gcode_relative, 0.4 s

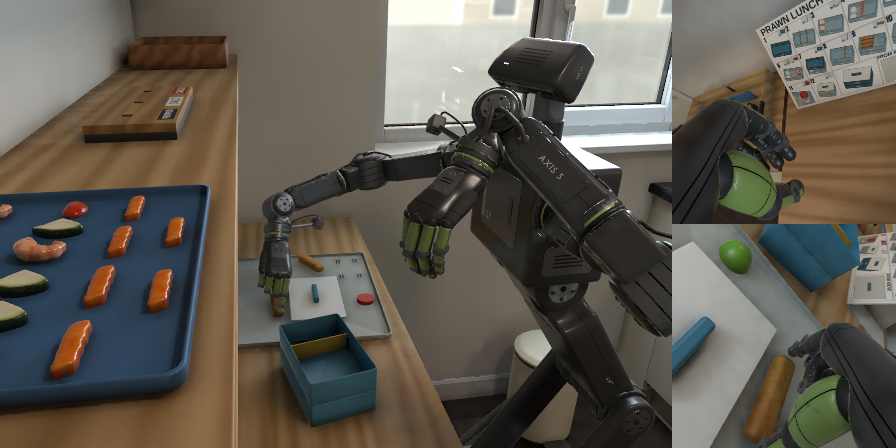R 559 -175 32, 18 -1 -98, -1 100 -1, 71, tips 15 -12 123, 15 104 124, 6 44 75, -10 40 66, -21 39 60. L 372 334 373, -1 0 -100, -90 -43 1, 18, tips 15 -30 125, 21 -63 125, 5 -63 125, -12 -63 122, -27 -66 109. Base. Camera 625 1017 740, -16 -90 -40, -98 17 0

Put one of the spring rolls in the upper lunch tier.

T1 G91 G1 X0.1 Y0.4 Z-7.1 A0.0 B0.0 C0.0 S71.8
T2 G91 G1 X0.4 Y0.1 Z-0.2
